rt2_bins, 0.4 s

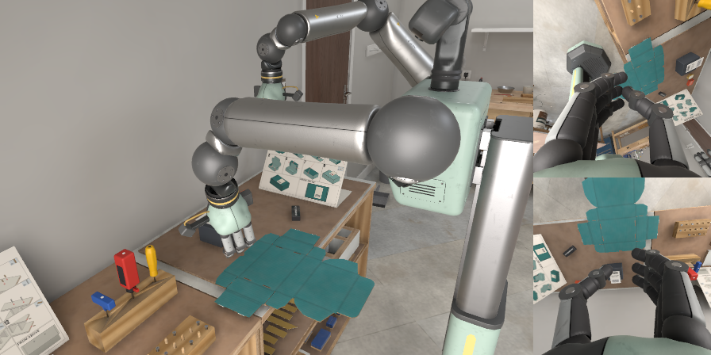R 475 93 1329, 0 0 -100, 0 100 0, 28, tips 0 -23 145, 23 22 147, 0 22 147, -23 22 147. L 345 465 1207, 15 -34 -93, 85 -43 30, 0, tips 0 9 145, 23 -2 146, 0 -6 147, -23 -2 146. Base. Camera -88 993 1654, 50 -77 -40, -84 -54 -3

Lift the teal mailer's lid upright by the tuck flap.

0 128 128 128 128 128 128 197 128 128 128 128 128 128 128 128 128 128 128 128 152 108 96 90 169 212 255 128 128 128 128 128 128 128 128 128 128 128 128 128 128 128
